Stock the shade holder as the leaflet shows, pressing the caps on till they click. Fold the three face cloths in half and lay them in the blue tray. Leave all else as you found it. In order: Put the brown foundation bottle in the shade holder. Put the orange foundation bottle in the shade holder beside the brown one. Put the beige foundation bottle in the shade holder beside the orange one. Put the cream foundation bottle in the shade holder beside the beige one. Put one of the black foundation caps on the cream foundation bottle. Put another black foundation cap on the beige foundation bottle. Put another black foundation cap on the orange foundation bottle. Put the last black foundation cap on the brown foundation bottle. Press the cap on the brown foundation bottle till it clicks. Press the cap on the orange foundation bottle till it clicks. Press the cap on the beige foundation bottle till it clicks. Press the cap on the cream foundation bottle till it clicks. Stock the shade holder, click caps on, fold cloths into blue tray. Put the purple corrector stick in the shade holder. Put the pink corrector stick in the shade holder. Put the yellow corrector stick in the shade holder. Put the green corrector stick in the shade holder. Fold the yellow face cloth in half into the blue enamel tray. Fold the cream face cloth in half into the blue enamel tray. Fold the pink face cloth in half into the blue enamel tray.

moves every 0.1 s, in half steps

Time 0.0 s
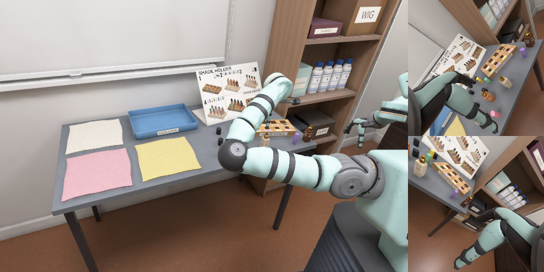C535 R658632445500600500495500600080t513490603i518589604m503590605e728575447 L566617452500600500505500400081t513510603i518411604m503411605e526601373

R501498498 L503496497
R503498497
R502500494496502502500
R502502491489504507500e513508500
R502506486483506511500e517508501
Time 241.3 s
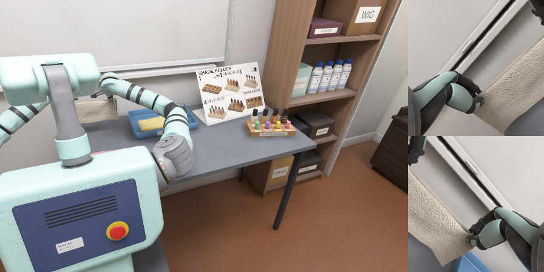C535 R395628509487594532464466587002t513529604i518544606m505544606e478614453 L349629490487594532536535413003t514466602i518450605m503450605e331619392

B500489500
B500478500
B501468499
B501458499
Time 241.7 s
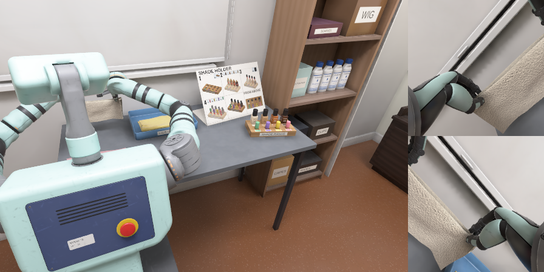C535 R400628511487594532464466587002t513529604i518544606m505544606e487614456 L355629492487594532536535413003t514466602i518450605m503450605e339619396

B501449499
B501443499
R504496498 B501439499
B501436499
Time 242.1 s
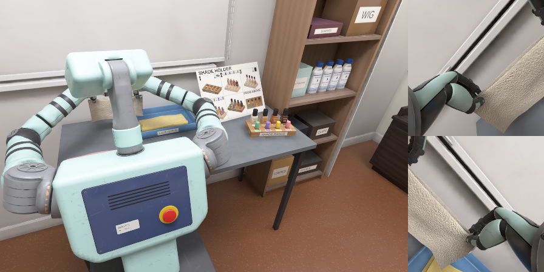C535 R423628521487594532464466587002t513529604i518544606m505544606e510614466 L377629502487594532536535413003t514466602i518450605m503450605e362619406

B501435499
B501436499
B501439499
B501444499
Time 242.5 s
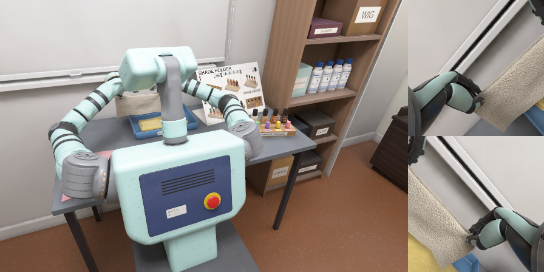C535 R453629534487594532464466587002t513529604i518544606m505544606e536614477 L408629515487594532535535413003t514466602i518450605m503450605e388619417

B501450499
B501459499
B501468499
B500479499
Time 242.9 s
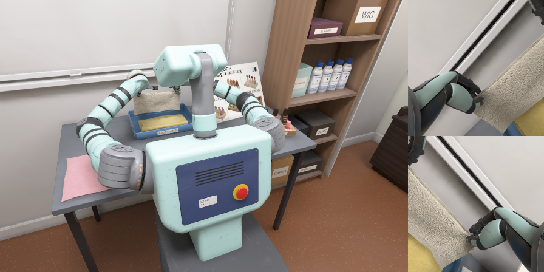C535 R470629541487594532465466587002t513529604i518544606m505544606e554614484 L424628522487594532535535413003t514466602i518450605m503450605e406619425

B500490500
hold
hold
hold
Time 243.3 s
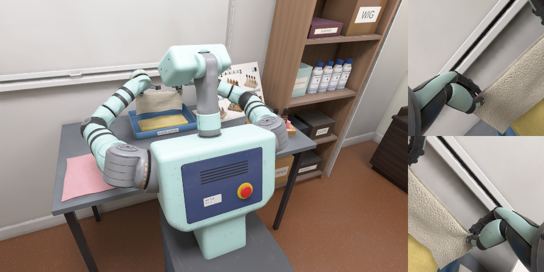C535 R473628542487594532464466587002t513529604i518544606m505544606e556614485 L427629524487594532535535413003t514466602i518450605m503450605e408619426

hold
hold
hold
hold
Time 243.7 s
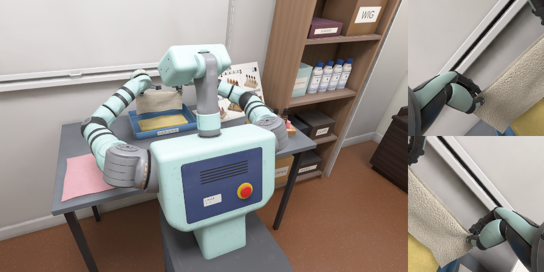C535 R473629542487594532465466587002t513529604i518544606m505544606e556614485 L428629524487594532535535413003t514466602i518450605m503450605e408619426

hold
hold
hold
hold
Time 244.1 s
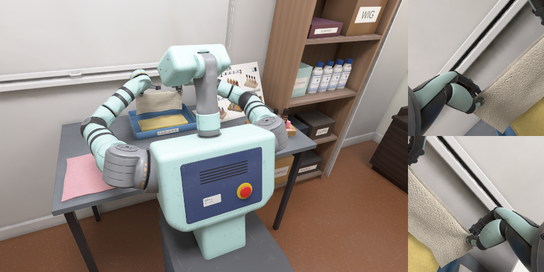C535 R473629542487594532465466587002t513529604i518544606m505544606e556614485 L427629524487594532535535413003t514466602i518450605m503450605e408619426

hold
hold
hold
hold
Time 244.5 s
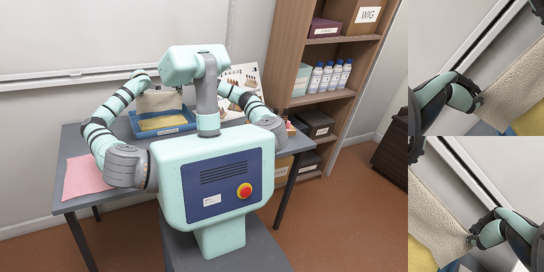C535 R473628542487594532465466587002t513529604i518544606m505544606e556614485 L427629524487594532535535413003t514466602i518450605m503450605e408619426

hold
hold
hold
hold
hold
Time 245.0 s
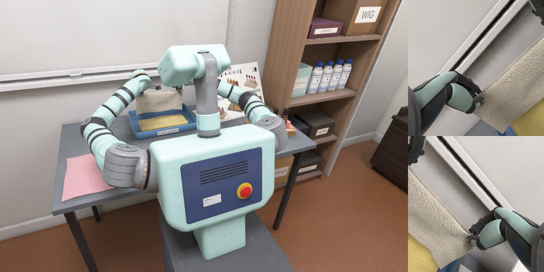C535 R473628542487594532465466587002t513529604i518544606m505544606e556614485 L427629524487594532535535413003t514466602i518450605m503450605e408619426

R499498504504500501500 L499498504503500503500
R497500510506500502500 L497500510506500502500
R496504515507500504500 L496504515509500502500
R493506520510500503500 L495504519510500503500
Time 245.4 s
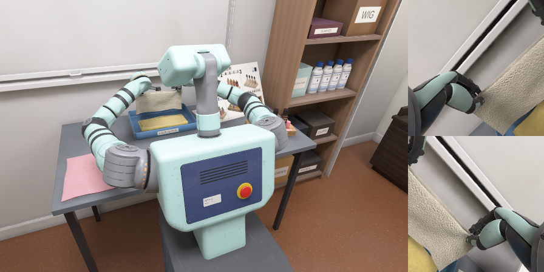C535 R472630545485592536465461585002t513529604i518544606m505545606e555615485 L426630527485592536535539415003t514466602i518450605m503450605e409620426

R492506525513500506500 L492506522512500505500
R492506528515500507500 L491506526513500506500
R490508531516498506500 L491510529516498506500
R489512532518498507500 L490512531518498507500
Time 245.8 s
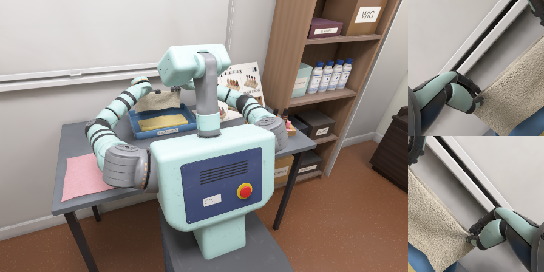C535 R469632553481587545467451580002t513529604i518544606m505545606e553618484 L424632534481587545533549420003t514465602i518449605m503450605e411621428

R490518531518500507500 L490516528518500507500
R492522528516500506500 L492522525516500506500
R494530516512500505500 L493530518512500505500
R498536509 L498536509
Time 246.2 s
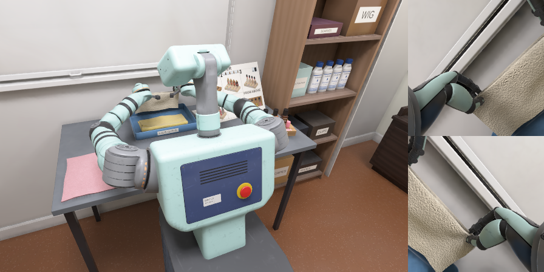C535 R467638558478582553469442575002t513529604i518544606m505545606e551622483 L422638540478582553531558424003t514465602i518449605m503450606e413625428

R502538501 L500538500
R504536493 L501538493
R507534482498500499500e505514497 L507534482498500499500e498516493
R511530475494500498500 L511530475494500498500
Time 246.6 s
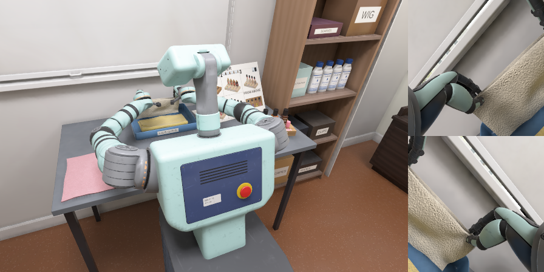C535 R468647557479582553468443576002t513529604i518544606m505545606e552626482 L423647538478582552531557424003t514465602i518449605m503450606e413629427

R512528471493500496500 L510526469493500496500
R512526471493500496500 L511526468493500496500
R513524469493500496500 L513526469493500496500
R513526469491500498500 L513526469493500496500
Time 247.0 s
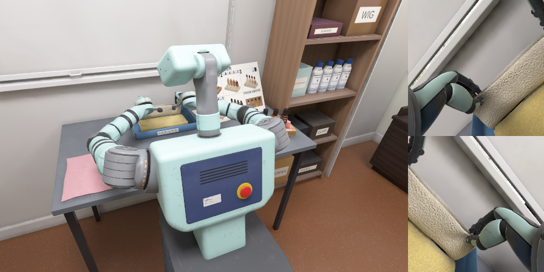C535 R470654550481586548467449579002t513529604i518544606m505545606e556630482 L425654531481586548533551421003t514465602i518449605m503450606e411634424

R513524469490500497500 L511522468490500497500
R513522466490500497500 L511520468490500497500
R513520466490500497500 L513520466490500497500
R513516466488500495500 L513518466488500495500
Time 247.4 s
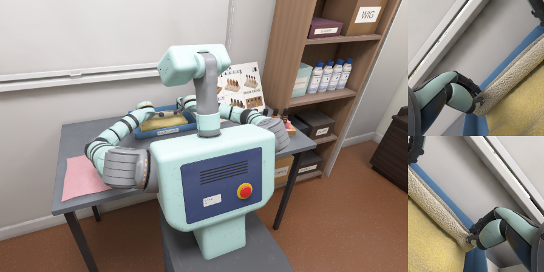C535 R473659543483590541466456583002t513529604i518544606m505544606e560633481 L428659524483590541534544417003t514466602i518449605m503450606e409638421

R513512469490500494500 L512514471488500495500e494504495
R513510472491500495500e507498501 L510510472490500497500e495500496
R511506475491500498500 L511506475493500496500m500508497
R508502478493500496500 L508502478493498496500
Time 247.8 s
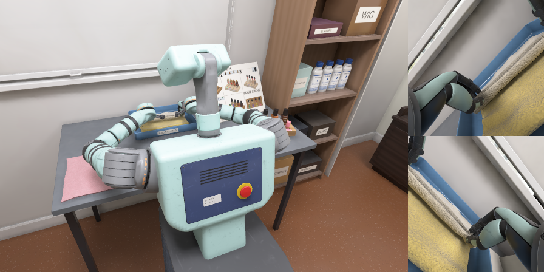C535 R476662537486593534465463586003t513528604i518544606m505544606e563634481 L431662519486593535535537414003t514466602i518450605m503451606e408639419

R507502482494500498500 L505502481494498498500
R506500487496500499500 L506502487496500499500
L504498493t501486495
R501498496498500499500 L501496496498500499500
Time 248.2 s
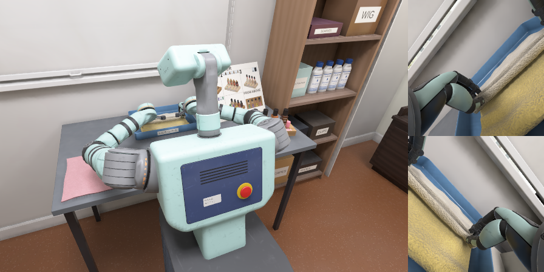C535 R477663535486594532464465587003t513528604i518544606m505544606e564634481 L432663517486594532536535413003t514466602i518450605m503451606e408640418

Li499514495
Lm501508496
R501496498i498483493
Rt501513496i499492497m499499498 Lt500494497i498507497m501502498
R503494497t500497499i500511501m499512500 L501494496t499509501i499493499m500491499
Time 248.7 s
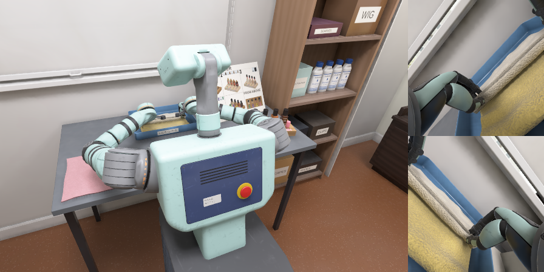C535 R477663535487594532464466587004t513528605i518544606m504545606e563634481 L432663516487594532536534413005t514467603i518450606m504450606e408640418

Rt500486500i500521500m499521500 Lt498520502i499485500m500486500
Rt500483500i500522500m499517499 Lt498522502i500483500m500484500
Ri500518498m500513499 Lt499515501i500489500m500490500
Rt500494500i500508498m500505500 Lt500506500i500496500
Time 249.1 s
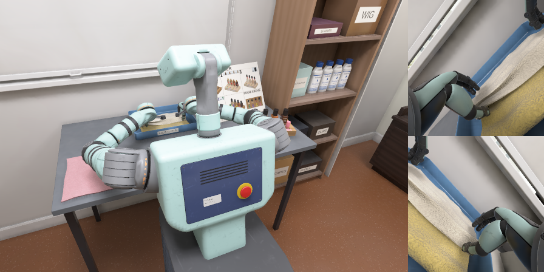C535 R477663535487594532464466587041t513512605i518567606m503566605e564634481 L432663516487594532536534413042t512488605i518433605m503434605e408640418

Ri500502499
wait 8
L503496497
hold
L501496498
L501496498
hold
R501496496t500498500i500502500m500503500 Lt500502500i500498500m500498500
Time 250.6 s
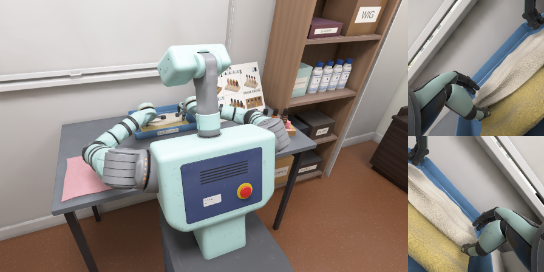C535 R477663535487594532464466587042t513511605i518567605m504567606e564634481 L432663516487594532536534413043t512488605i518433606m503433605e408640418

R502490491t500492500i500508500m500508500 L502490494t500507500i500493500m500492500
R505484488t500492500i500508500m500509500 L505482488t500508500i500492500m500492500
R506476487 L507476485m500494500
R509470484498500499500 L507472482
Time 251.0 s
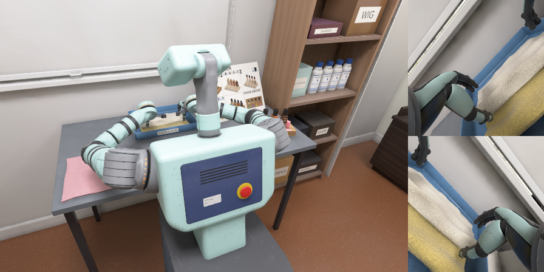C535 R478659533487594531464466587058t512504605i518575605m503575606e565633481 L433659514487594532536534413058t512496605i518425606m503425605e407639418

R507464482497500497500 L507464482496500499500t500502500
R507458482496500499500 L507458482494500498500
R507454477494500498500 L508454478494500498500e494478508
R506450471493500496500 L509450471493500496500
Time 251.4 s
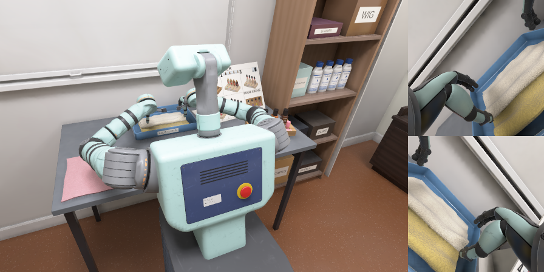C535 R479651528489595528463470588059t513503605i518575605m503576606e566630482 L434650510489595528537530412060t512497605i518425606m503425605e406636418

R508448465488500495500e498470509 L508450465490500497500
R509450461487500494500e495466509 L507452461485500496500
R506456458487500494500e492470506 L506456458485500496500
R504460461487500494500 L507460461487500494500
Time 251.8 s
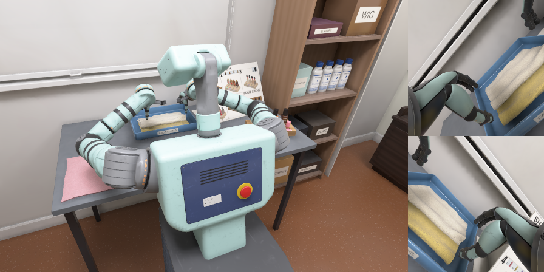C535 R481642521492598520462478590059t513503605i518575605m503576606e566624484 L436642502492598520537522410060t512497605i518425606m503425605e404632419

R504464467488500495500 L506464465488500495500
R505470470490500497500 L505470470490500497500
R505474475493500496500 L505474475491500498500
R505478478493500496500 L504478480491500498500
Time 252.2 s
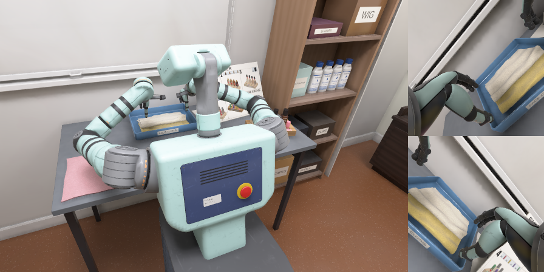C535 R482635514495599512462487591059t513503605i518575605m503576606e565619484 L437635495495599512538513408060t512497605i518425606m503425605e403628419

R503482481494500498500 L501482483494500498500
R500486487 L502486486497500497500
R501490493498500499500
L503494497
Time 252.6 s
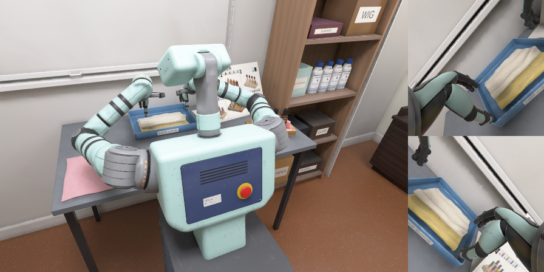C535 R483633512496599510462489592059t513503605i518575605m503576606e564616485 L437633493496599510538511408060t512497605i518425606m503425605e402626419

L501496498
hold
hold
hold
B500502500
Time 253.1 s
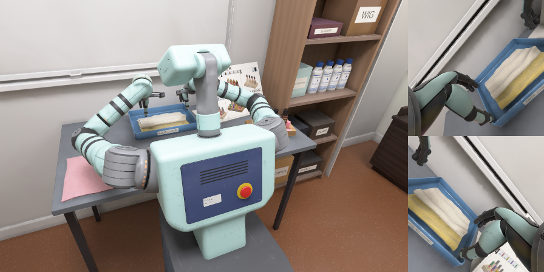C535 R483633512496599510462490592059t513503605i518575605m503576606e564616485 L437633493496599510538511408060t512497605i518425606m503425605e402626419

B500510500
B499521500
L492498494500500500500 B499532500
L491496492 B498542501
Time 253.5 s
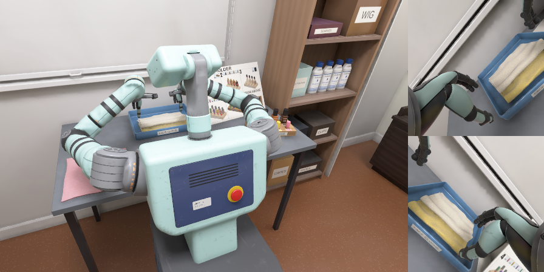C535 R473633508496599510462489592059t513503605i518575605m503576606e556616481 L428633489495599510538511408060t512497605i518425606m503425605e394626415

B498550501
B498556501
B498561501
B497564502
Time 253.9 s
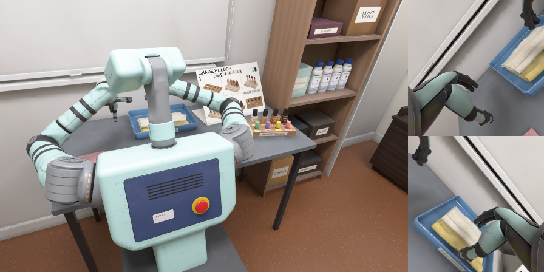C535 R449633497496599510461490592059t513503605i518575605m503576606e534616472 L404633478495599510538511408060t512497605i518425606m503425605e371625405

B497565502
B498564501
B498560501
L503498500 B498554501
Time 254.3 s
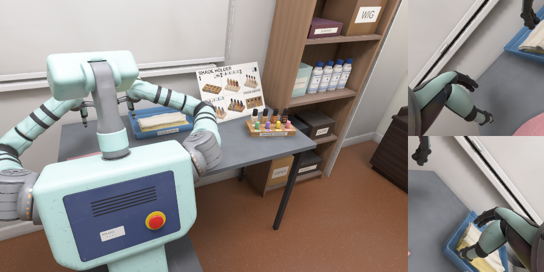C535 R422633485497599510461490591059t513503605i518575605m503576606e508616460 L377633466496599510538511408060t512497605i518425606m503425605e346625393

B498547501
B499539501
B499529501
B499518500
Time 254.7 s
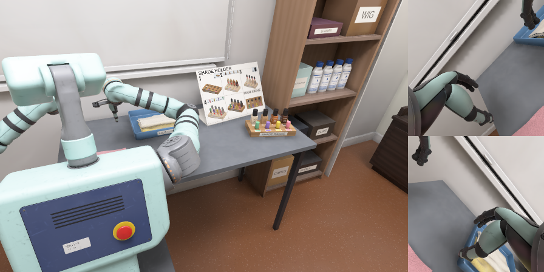C535 R408633478497599510461490591059t513503605i518575605m503576606e491616453 L363634459496599510539511408060t512497605i518425606m503425605e330625386

B500508500
hold
hold
hold
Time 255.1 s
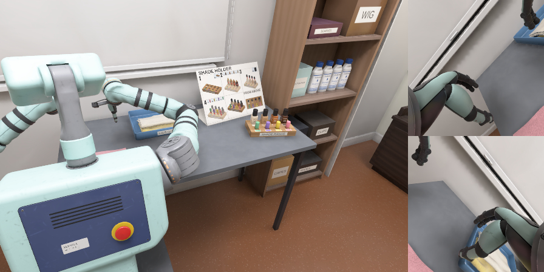C535 R408634479496599510461490591059t513503605i518575605m503576606e489616452 L363633459495599510539511408060t512497605i518425606m503425605e328625385

hold
R503502487 L503502487
R508510478498500499500 L508508478498500499500
R512514471 L513514472
